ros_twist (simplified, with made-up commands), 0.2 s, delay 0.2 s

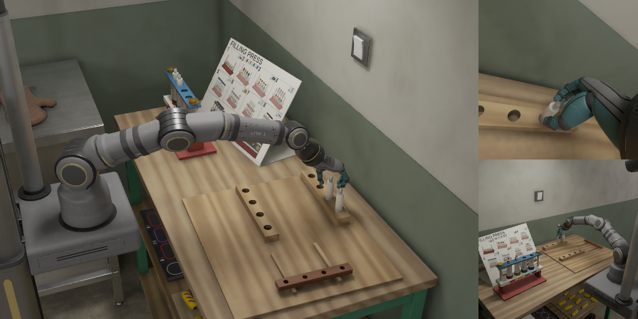R 721 -106 97, 13 22 -97, 87 -50 0, 35, tips 13 15 105, 17 63 105, 4 63 105. Base. Camera -33 -1346 1085, 30 79 -54, 93 -36 0

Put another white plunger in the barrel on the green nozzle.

twist: {linear: {x: 0.000, y: 0.000, z: 0.000}, angular: {x: 0.00, y: 0.00, z: 0.00}}
gripper: {position: 0.024}
thumb: {thumb_x: -0.001, thumb_y: 0.033, thumb_z: 0.002}
index: {index_x: 0.000, index_y: -0.020, index_z: 0.000}
middle: {middle_x: 0.000, middle_y: -0.028, middle_z: 0.000}
cmd_vel: {linear: {x: 0.000, y: 0.000}, angular: {z: 0.00}}
